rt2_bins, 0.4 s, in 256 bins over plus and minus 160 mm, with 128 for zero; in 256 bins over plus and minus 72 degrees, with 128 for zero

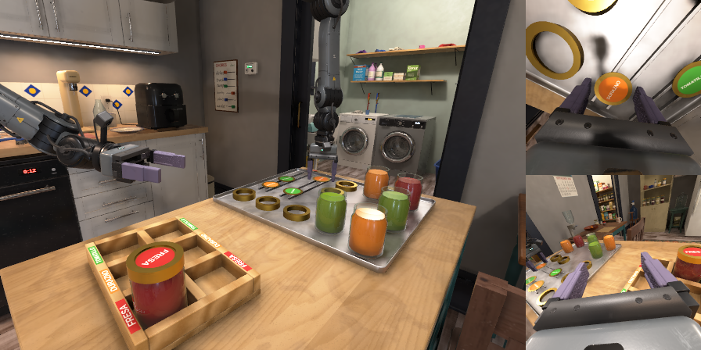R 241 5 173, 66 74 -10, 75 -67 0, 94. L 101 580 24, 0 0 -100, -75 -67 0, 76. Base. Camera 809 -109 330, -81 50 -30, 52 86 1

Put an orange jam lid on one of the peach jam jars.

0 128 128 128 128 128 128 0 128 128 128 128 128 128 112 128 128 128
